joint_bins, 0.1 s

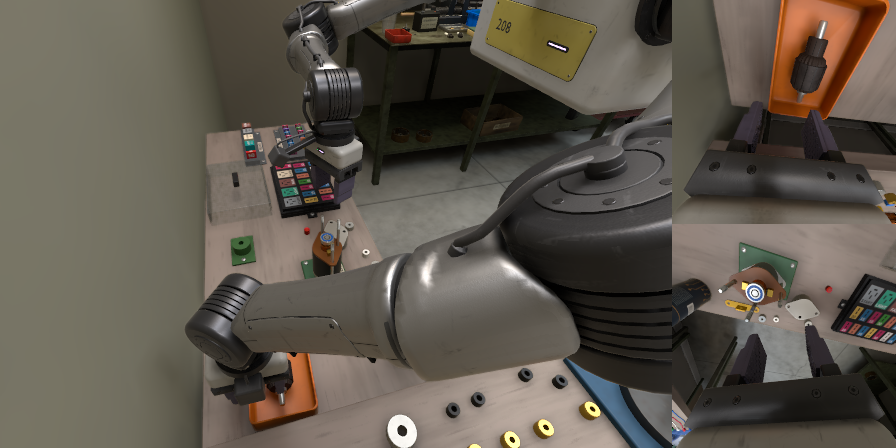R joints 65 20 -88 109 65 -91 63, 407 -5 221, 0 1 -100, 43 -90 0, 50. L joints 79 31 -120 68 -86 53 -54, 590 265 102, 0 0 -100, -100 4 0, 50. Torso joints 524. Base. Camera 542 468 591, -21 -69 -69, -96 27 3

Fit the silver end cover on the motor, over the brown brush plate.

126 137 123 135 125 132 113 195 128 128 128 128 128 128 128 137 128 128 128 128
